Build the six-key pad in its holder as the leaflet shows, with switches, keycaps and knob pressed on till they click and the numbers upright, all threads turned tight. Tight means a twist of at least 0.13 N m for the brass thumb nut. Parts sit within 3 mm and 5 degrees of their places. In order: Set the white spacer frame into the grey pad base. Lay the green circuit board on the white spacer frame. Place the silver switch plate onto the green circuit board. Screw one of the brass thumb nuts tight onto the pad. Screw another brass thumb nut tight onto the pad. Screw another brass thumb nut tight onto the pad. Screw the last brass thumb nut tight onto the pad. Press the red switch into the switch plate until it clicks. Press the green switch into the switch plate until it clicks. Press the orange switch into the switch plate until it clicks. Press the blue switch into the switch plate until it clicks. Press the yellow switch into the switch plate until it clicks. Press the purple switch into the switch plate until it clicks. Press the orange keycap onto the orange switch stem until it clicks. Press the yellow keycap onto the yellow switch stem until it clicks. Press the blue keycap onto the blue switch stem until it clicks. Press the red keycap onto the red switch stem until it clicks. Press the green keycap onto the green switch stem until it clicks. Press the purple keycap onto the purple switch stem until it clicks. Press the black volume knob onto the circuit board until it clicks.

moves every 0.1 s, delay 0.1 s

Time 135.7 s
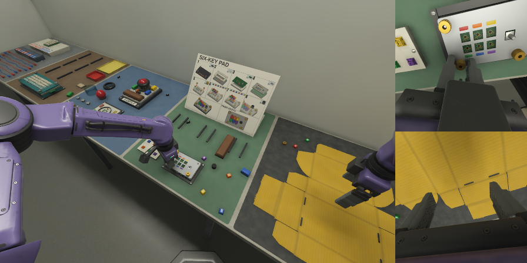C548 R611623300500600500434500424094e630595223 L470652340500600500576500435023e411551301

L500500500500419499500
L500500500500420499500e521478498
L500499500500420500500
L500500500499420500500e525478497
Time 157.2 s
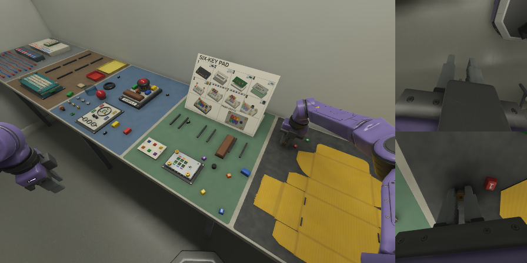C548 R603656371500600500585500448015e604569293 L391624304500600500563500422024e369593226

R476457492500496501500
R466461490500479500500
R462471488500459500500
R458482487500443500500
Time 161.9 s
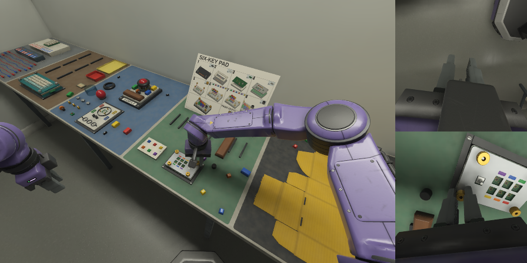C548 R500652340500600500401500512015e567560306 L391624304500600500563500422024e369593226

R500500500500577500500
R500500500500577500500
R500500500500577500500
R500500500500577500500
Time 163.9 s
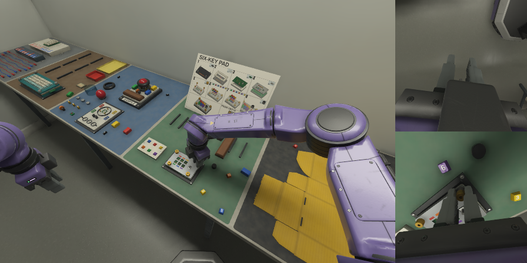C548 R500652340500600500531500405015e568563306 L391624304500600500563500422024e369593226

R500500500500573500500
R500500500500554500500
R500500500500527500510
R500500500500489500508e497496500
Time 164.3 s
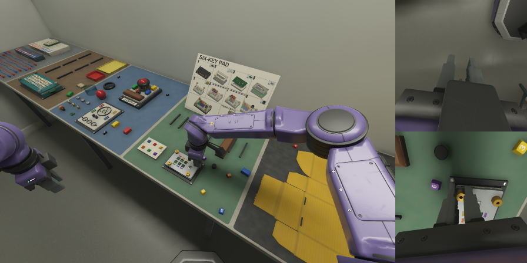C548 R500652340500600500461500408016e569564306 L391624304500600500563500422024e369593226

R500500500500457500500
R500500500500435500500
R500500500500425500500
R501500500500421500500
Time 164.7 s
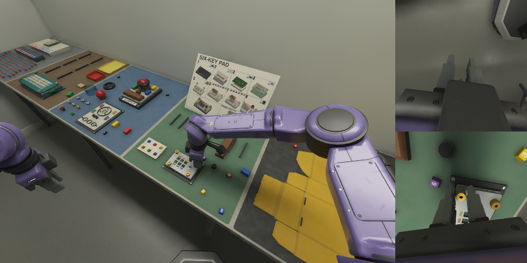C548 R500652340500600500502500400023e568562306 L391624304500600500563500422024e369593226

R501500500500420500500
R500500500500419500500
R500500500500419500500
R500500500500420500500
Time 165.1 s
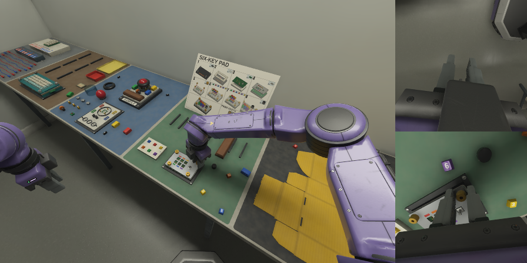C548 R500652340500600500578500437023e568562306 L391624304500600500563500422024e369593226

R500500500500420500500
R500500500500420500500
R500500500500420500500
R500500500500420500500
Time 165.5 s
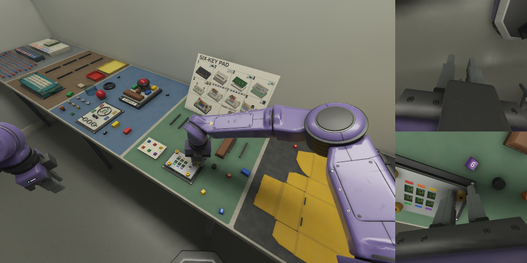C548 R500652340500600500598500519023e567561306 L391624304500600500563500422024e369593226

R500500500500419500500
R500500500500419500500
R500500500500419500500
R500500500500420500500
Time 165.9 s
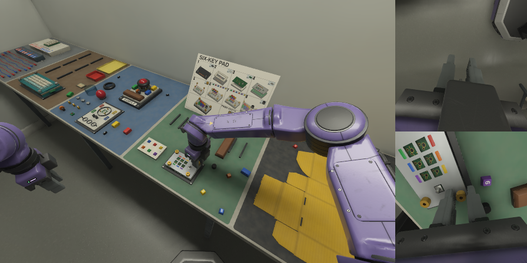C548 R500652340500600500557500582023e567561306 L391624304500600500563500422024e369593226

R500500500500420500500
R500500500500420500500
R500500500500420500500
R500499500499420500500
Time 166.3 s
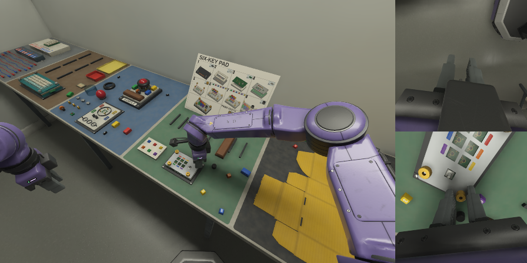C548 R500652340500600501463499593023e567561306 L391624304500600500563500422024e369593226

R501499500499420500500
R501499500500420500500e499496499
R500500500500420500500
R500500500500419500500
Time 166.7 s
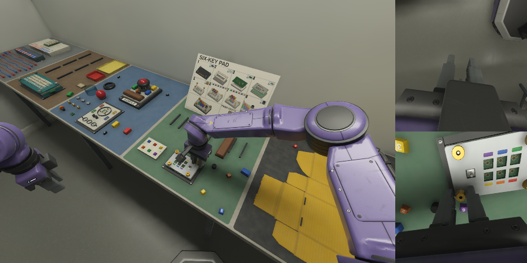C548 R500652340500600500405500532023e567560306 L391624304500600500563500422024e369593226

R500500499500423500500
R500500500500444500500
R500500500500468500500
R500500500
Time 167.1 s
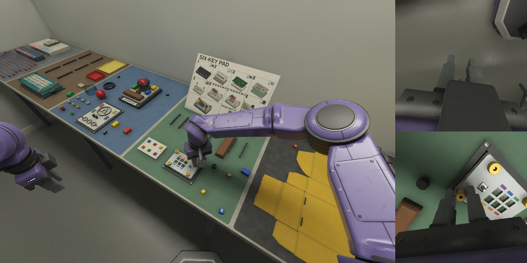C548 R500652340500600500409500458023e567560306 L391624304500600500563500422024e369593226

hold
hold
hold
R500500500500524500488
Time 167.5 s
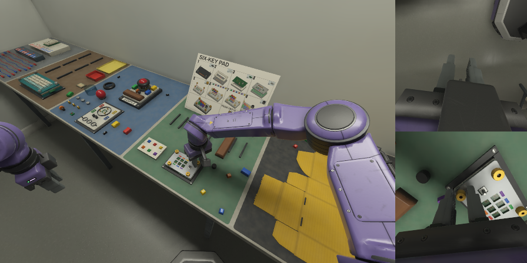C548 R500652340500600500412500452023e567560306 L391624304500600500563500422024e369593226

R500500500500548500500
R500500500500569500500
R500500500500577500500
R500500499500579500500e500499500
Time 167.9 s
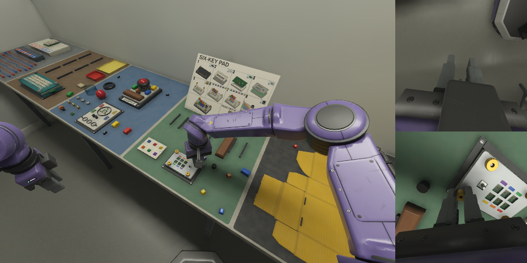C548 R500652340500600500400500499016e567560306 L391624304500600500563500422024e369593226

R500500499500580500494
R500500500500580500500
R500500500500580500500
R500500500500580500500
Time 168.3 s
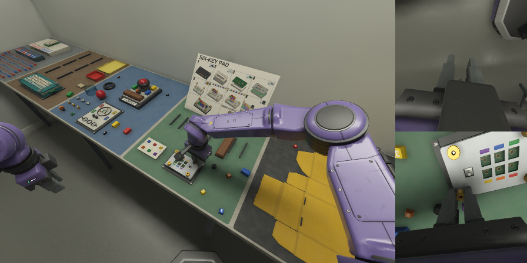C548 R500652340500600500427500568015e567560306 L391624304500600500563500422024e369593226

R499500500500581500500
R499500500500581500500
R499500500500581500500e499500500
R500500500500580500500
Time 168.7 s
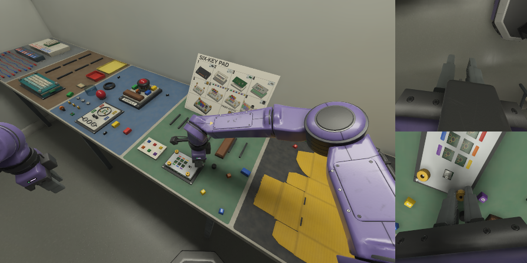C548 R500652340500600500506500600015e567561306 L391624304500600500563500422024e369593226

R500500500500580500500
R500500500500580500500
R500500500500581500500
R500500500500581500500
